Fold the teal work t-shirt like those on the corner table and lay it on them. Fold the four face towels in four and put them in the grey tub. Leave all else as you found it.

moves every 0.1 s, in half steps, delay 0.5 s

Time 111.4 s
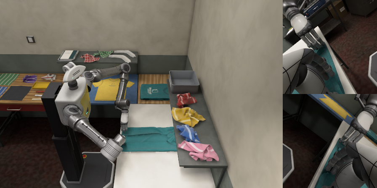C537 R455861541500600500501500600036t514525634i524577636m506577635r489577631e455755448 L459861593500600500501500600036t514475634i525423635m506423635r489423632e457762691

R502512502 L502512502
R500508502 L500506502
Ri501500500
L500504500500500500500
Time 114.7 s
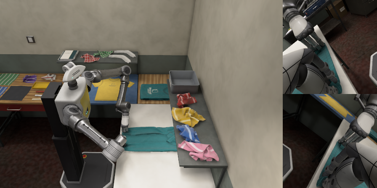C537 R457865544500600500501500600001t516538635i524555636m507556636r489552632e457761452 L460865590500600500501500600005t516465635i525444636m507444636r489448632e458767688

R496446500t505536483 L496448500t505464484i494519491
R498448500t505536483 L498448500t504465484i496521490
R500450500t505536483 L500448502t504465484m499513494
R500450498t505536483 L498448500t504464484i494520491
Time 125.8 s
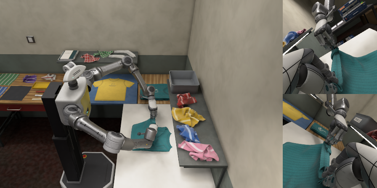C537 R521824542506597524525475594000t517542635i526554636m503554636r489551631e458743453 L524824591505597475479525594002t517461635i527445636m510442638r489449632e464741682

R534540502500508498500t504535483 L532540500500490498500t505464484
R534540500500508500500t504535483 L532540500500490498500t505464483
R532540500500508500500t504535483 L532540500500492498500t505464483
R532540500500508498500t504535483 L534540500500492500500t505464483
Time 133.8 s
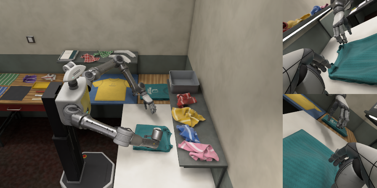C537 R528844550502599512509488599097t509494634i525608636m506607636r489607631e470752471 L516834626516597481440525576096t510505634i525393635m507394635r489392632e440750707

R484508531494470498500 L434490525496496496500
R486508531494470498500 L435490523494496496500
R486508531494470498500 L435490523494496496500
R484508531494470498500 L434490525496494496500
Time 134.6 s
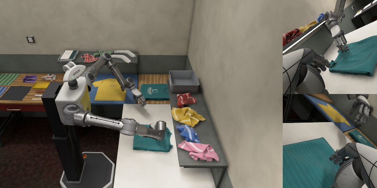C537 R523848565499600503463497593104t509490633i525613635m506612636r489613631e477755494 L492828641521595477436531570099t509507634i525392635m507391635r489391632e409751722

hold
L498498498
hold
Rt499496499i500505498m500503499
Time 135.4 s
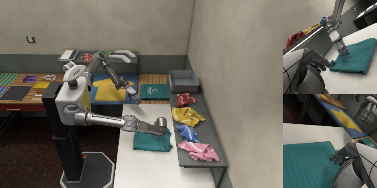C537 R521849570500600500448500586104t509490633i525613635m506612636r489613631e478758504 L482827646524594476434534567099t509507634i525392635m507391635r489391632e393753725

Rt499492493i500509491m500509491r500512488
Rm500504496r500505494
hold
R498502498m500501499
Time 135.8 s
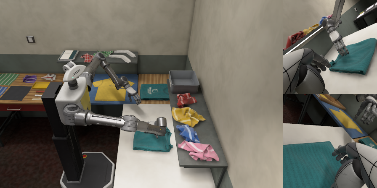C537 R521849570500600500448500586104t507472624i525631624m507628625r488625624e478758504 L482827646524594476434534567099t509507634i525392635m507391635r489391632e393753725

R498520498
R498542498
R496552498
R498552498
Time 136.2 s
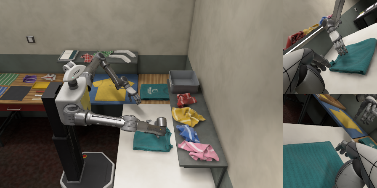C537 R521849570500600500448500586104t506461615i525642612m507642613r488642609e478758504 L482827646524594476434534567099t509507634i525392635m507391635r489391632e393753725

R498550498
R496548498
R496528498
hold
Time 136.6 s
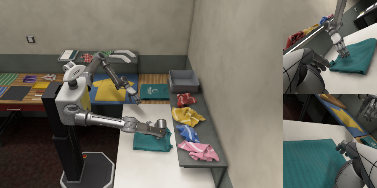C537 R521856570500600500448500586104t506461615i525643612m507643612r488643608e478762505 L482827646524594476434534567099t509507634i525392635m507391635r489391632e393753725

R498498496
hold
R498498498
hold
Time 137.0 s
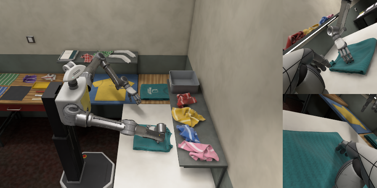C537 R521867570500600500448499586104t506461615i525642612m507643612r488643608e476773509 L482827646524594476434534567099t509507634i525392635m507391635r489391632e393753725

hold
R498502498
R498508498
R496512496
R496510496
R498504498
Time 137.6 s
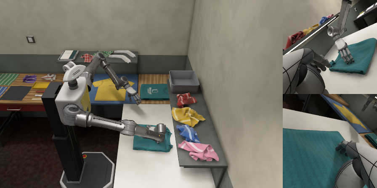C537 R521867570500600500448500586104t506461615i525643612m507643612r488643608e476774509 L482827646524594476434534567099t509507634i525392635m507391635r489391632e393753725

hold
R496500498
hold
hold
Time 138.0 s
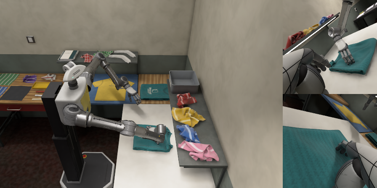C537 R521869569500600500448500586104t506461615i525643612m507643612r488643608e475776510 L482827646524594476434534567099t509507634i525392635m507391635r489391632e393753725

Ri500499500
R498502498
R498504498
R496506498
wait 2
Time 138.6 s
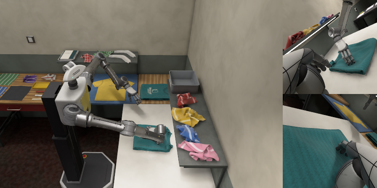C537 R521870570500600500448500586104t506461615i525643612m507643612r488643608e475776510 L482827646524594476434534567099t509507634i525392635m507391635r489391632e393753725

Ri499499501
hold
R494502496500510500500
R494502496500518500500
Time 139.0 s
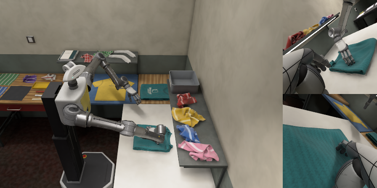C537 R521870570501600500448500586104t506460614i525643611m507643612r488643608e475777511 L482827646524594476434534567099t509507634i525392635m507391635r489391632e393753725

R492502497500522502500i500499502e505488482
R492502497500524502500m499499501
R492502499502526500500
R492502497502526500500
R494502496502524500500i501498501m498500501
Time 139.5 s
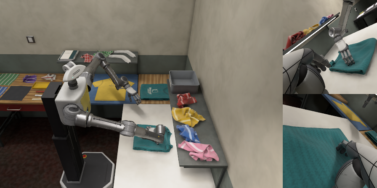C537 R521870570501600500452501588104t506460614i524643611m507643612r488643608e475776510 L482827646524594476434534567099t509507634i525392635m507391635r489391632e393753725

R494504498502524500500
R494504496500524500500
R492502497500526500500i500499500
R492502497502526500500
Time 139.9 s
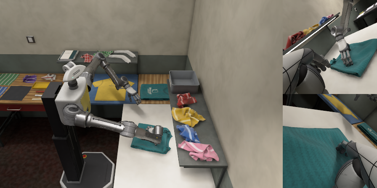C537 R520870570500600500468501595104t506460614i524643612m507642612r489643608e476772504 L482827646524594476434534567099t509507634i525392635m507391635r489391632e393753725

R494502498502524500500
R494502496500524502500m498500500
R494504498500524502500
R494502498502516500500
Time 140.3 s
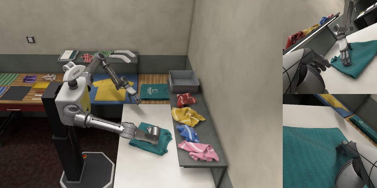C537 R519870570500600499484501599104t506461614i525642612m507643613r489643608e476769498 L482827646524594476434534567099t509507634i525392635m507391635r489391632e393753725

R496502496
Ri500500501
hold
Rm499499500
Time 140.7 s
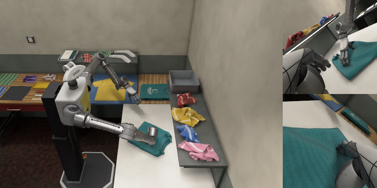C537 R518870570500600499502501600104t506460614i525642612m506643613r489643608e475767494 L482827646524594476434534567099t509507634i525392635m507391635r489391632e393753725

hold
Ri500499500m500499500
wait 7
Rm500500501
hold
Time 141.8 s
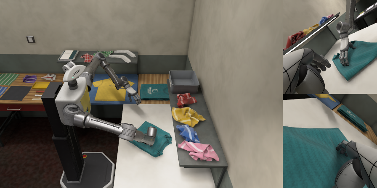C537 R518870570500600500506500600104t506461614i525643612m506643612r489643608e475766493 L482827646524594476434534567099t509507634i525392635m507391635r489391632e393753725

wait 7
Ri500500501
hold
Rm500499500
hold
hold
hold
Ri500499500
hold
hold
hold
Rt500501501i500499501
hold
hold
hold
Rm500500501
hold
hold
R494502498500512500500
R492502497500524500500
R490502497502530500500
R490504497502530500500
R490504497500528500500m499499500
R490504499500528500500
R490502499502530500500i500499500
R490502497502530500500
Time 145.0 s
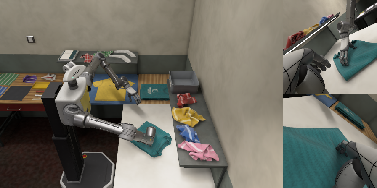C537 R517870570500600499514501599104t506461614i525642612m507643612r489643608e475765491 L482827646524594476434534567099t509507634i525392635m507391635r489391632e393753725

R490504497500530500500
R490502497500530500500m499500501
R490502499502528500500
R490504497502528500500
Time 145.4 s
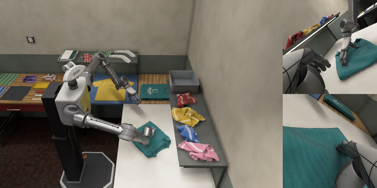C537 R516870570500600499534501594104t506461614i525642612m507643612r488643608e475763489 L482827646524594476434534567099t509507634i525392635m507391635r489391632e393753725

R490504497500530500500m498500500
R490502497500530500500i499500501
R490502499500530498500
R490504499500530498500
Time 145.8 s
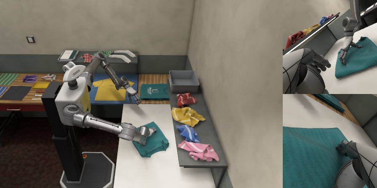C537 R514870570500600499553501585104t506461614i525642611m507643612r488643608e475761489 L482827646524594476434534567099t509507634i525392635m507391635r489391632e393753725

R490504497500528500500e503506516
R490502497500528500500e503504516
R492502499500530500500i501499501e501510512
R492504499500530500500m500499501e501512514
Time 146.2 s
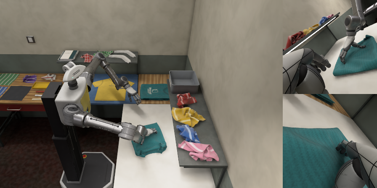C537 R512870570499600500569501572104t506461614i525642611m506643612r488643608e475760489 L482827646524594476434534567099t509507634i525392635m507391635r489391632e393753725

R494504498500530498500e501510514
R492502499500528498500i500499500m500499500
R492502497500528500500
R492504497500530500500e501512518
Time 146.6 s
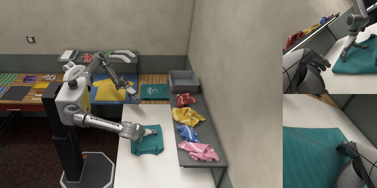C537 R511870570500600499583501556104t506461614i524643612m506643612r488643608e476760491 L482827646524594476434534567099t509507634i525392635m507391635r489391632e393753725

R492504499500530498500e502512522
R492502499500530498500e501512520
R492504499500530500500e502512522
R492504499500528500500e499518518
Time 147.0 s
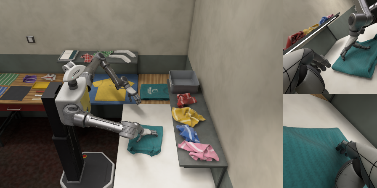C537 R510870570500600500593500538104t506461614i525642612m506643612r488643608e476762493 L482827646524594476434534567099t509507634i525392635m507391635r489391632e393753725

R492502499500528498500m499500501e499518518
R492504497500530498500e499516520
R492504499500530500500
R492502499500530500500
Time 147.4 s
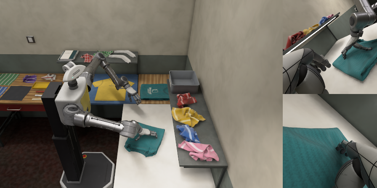C537 R509870570500600500598500518104t506461614i525642612m507642612r488643608e477763496 L482827646524594476434534567099t509507634i525392635m507391635r489391632e393753725

R494502498498530498500
R494504498498528498500
R492504499500528500500
R492502497500530500500e497516520
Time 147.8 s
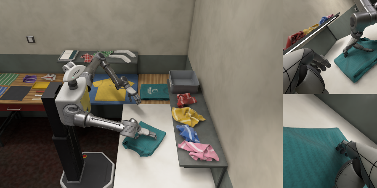C537 R508870570500600500600500497104t506461614i525642612m507643612r488643608e477765500 L482827646524594476434534567099t509507634i525392635m507391635r489391632e393753725

R492502497500530498500e498516524
R492504499500530498500e498516524
R492504499498530500500
R492502499498530500500
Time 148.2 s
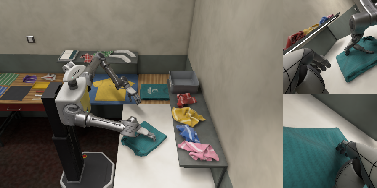C537 R507870570500600500597500477104t506461614i525642612m506643612r488643608e476768503 L482827646524594476434534567099t509507634i525392635m507391635r489391632e393753725

R494504498500530500500
R494504496500528500500
R492502497498528498500
R492502499498530498500e496514524
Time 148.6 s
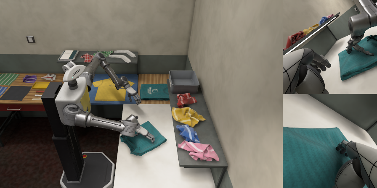C537 R505870570500600501590500457104t506461614i525642612m506643612r488643608e476771506 L482827646524594476434534567099t509507634i525392635m507391635r489391632e393753725

R492504499500530500500e496514522
R492502499500530500500i499500501
R492502499498530500500
R494504498498528500500m499500500
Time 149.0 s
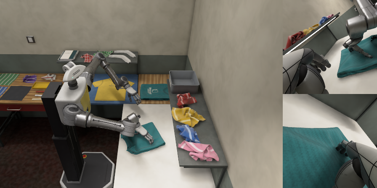C537 R504870570499600500580501439104t506461614i525642612m507643612r488643608e475774509 L482827646524594476434534567099t509507634i525392635m507391635r489391632e393753725

R496504496500518498500
hold
Ri500499500
hold
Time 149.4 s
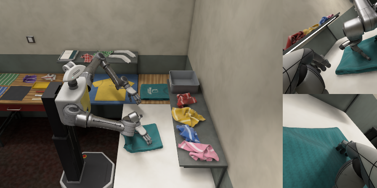C537 R503870570499600500565501424104t506461614i525642612m506643612r488643608e475777513 L482827646524594476434534567099t509507634i525392635m507391635r489391632e393753725

hold
hold
Ri501499501
R490502499
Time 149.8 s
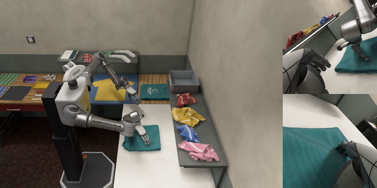C537 R503870570500600501555500417104t506461614i524643612m506643612r488643608e474779514 L482827646524594476434534567099t509507634i525392635m507391635r489391632e393753725

R478502498m500499500
R468504498
R462504499
R462502497e498504504
R464502497m499500500e498504504
R464504499i499500500e498506504
R464504499
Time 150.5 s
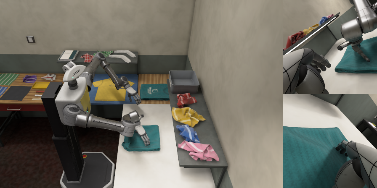C537 R501870570500600500555500416104t506461614i525642612m506643612r488643608e474779514 L482827646524594476434534567099t509507634i525392635m507391635r489391632e393753725

R464502497m500500501
R462502497
R464504497
R464504499
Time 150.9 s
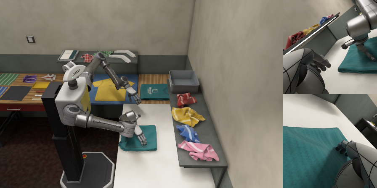C537 R494870570500600500555500416104t506461614i525642612m507642612r488643608e474780513 L482827646524594476434534567099t509507634i525392635m507391635r489391632e393753725

R464502499
R464502499e490524501
R470504498i500499501e488528497
Rt500502501
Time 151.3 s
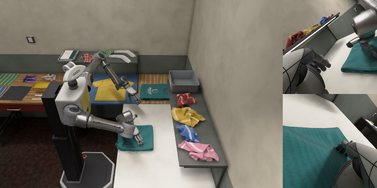C537 R487870570500600501555501416104t506461614i525643612m507643612r488643608e473781513 L482827646524594476434534567099t509507634i525392635m507391635r489391632e393753725

hold
hold
Rt500501501m499499501
hold
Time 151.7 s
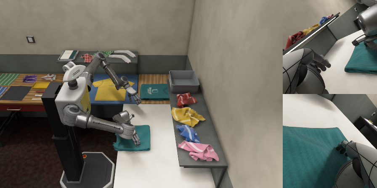C537 R480870570500600500555500416104t506461614i525643612m507643612r488643608e472784512 L482827646524594476434534567099t509507634i525392635m507391635r489391632e393753725

R496492496
R496458498498496500500
R498428496498492500500i499499500
R501426486498486496500t500500499i500500499m500500499
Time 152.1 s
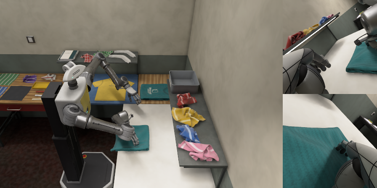C537 R478870570500600501555501416104t506461615i525643612m507643612r488643608e471786512 L482827646524594476434534567099t509507634i525392635m507391635r489391632e393753725

R502442476496480494500t500499499e517450481
R506458466493474492500m501501499
R507466461493470490500
R507470459493468488500
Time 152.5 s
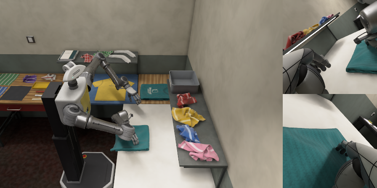C537 R478866570500600500556500417104t506461615i525642612m506642613r488643608e472784511 L483827646524594476434534567099t509507634i525392635m507391635r489391632e393753725

R505472460493468488500
R505472460491468491500
R507470459491468491500e504450472
R507470459493470488500e504446468
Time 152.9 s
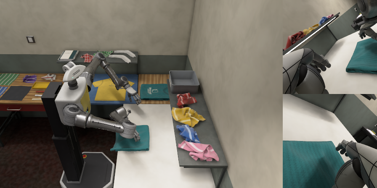C537 R479854566504600498567496426104t506461615i525642611m506642612r488643608e475774506 L482827646524594476434534567099t509507634i525392635m507391635r489391632e393753725

R505470458493470488500
R505472458493468490500
R505476464495472492500e491474453
R500486478498486494500e494490470
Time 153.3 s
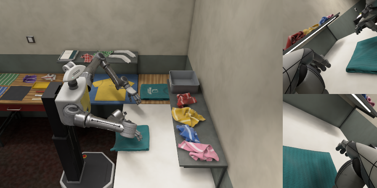C537 R481847557513599494582486445104t506461615i525642611m507643612r488643608e477765498 L482827646524594476434534567099t509507634i525392635m507391635r489391632e393753725

Re497502492
R498498500500500500500
hold
hold
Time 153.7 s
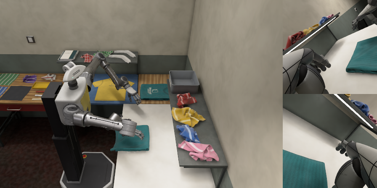C537 R483841548522597493592477467104t506461615i525642611m507643612r488643608e476754491 L482827646524594476434534567099t509507634i525392635m507391635r489391632e393753725

R498500496
hold
B495500500
B484500500
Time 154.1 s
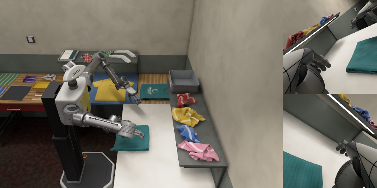C537 R483839546525597493593474474104t506461615i525642611m507643612r488643608e476753487 L482827646524594476434534567099t509507634i525392635m507391635r489391632e393753725

B470501500
B458501500
B448501501
B442501501
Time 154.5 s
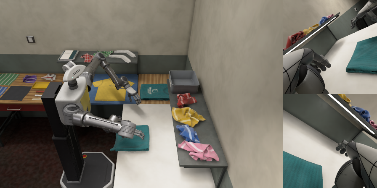C537 R483839546525597493593474474104t506461615i525642611m507643612r488643608e475753486 L482827646524594476434534567099t509507634i525392635m507391635r489391632e393753725

B440501500
B442501500
B447501501
B456501501
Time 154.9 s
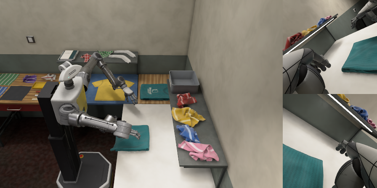C537 R472840546524597493593475473104t506461615i525642611m507643612r488643608e464753487 L471827646524594476434534567099t509507634i525392635m507391635r489391632e381753726

B467501500
B481500500
hold
hold
